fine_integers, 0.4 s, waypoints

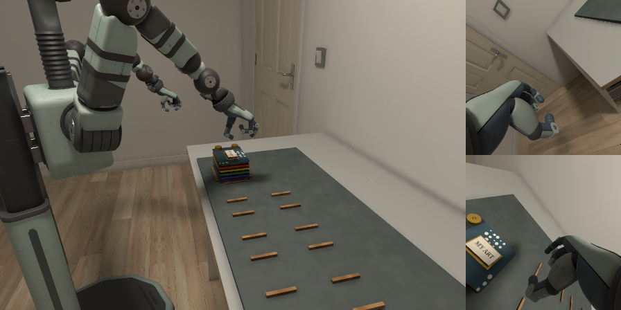R 453 -281 171, 1 1 -100, 91 -41 0, 32, tips 13 9 94, 13 71 94, 5 37 62, -8 34 55. L 501 279 136, 0 0 -100, -99 17 -1, 15, tips 14 -20 91, 14 -59 92, 5 -36 62, -8 -34 55. Base. Camera -69 -931 469, 55 74 -39, 79 -61 -2
45309,-28133,17125,-26350,-17074,-166,3245,1288,887,9375,1290,7116,9392,538,3669,6175,-804,3405,5546,50070,27942,13583,-20220,24024,-93,1544,1371,-1955,9054,1409,-5877,9168,503,-3641,6229,-810,-3363,5542,0,0,0

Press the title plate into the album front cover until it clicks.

44563,-31086,19346,-26355,-17049,-123,3514,1258,649,9339,1312,7229,9392,538,3666,6260,-803,3411,5567,50090,27765,13603,-20218,24016,-70,1548,1359,-1950,9054,1410,-5882,9163,505,-3642,6201,-811,-3361,5486,1,7,4
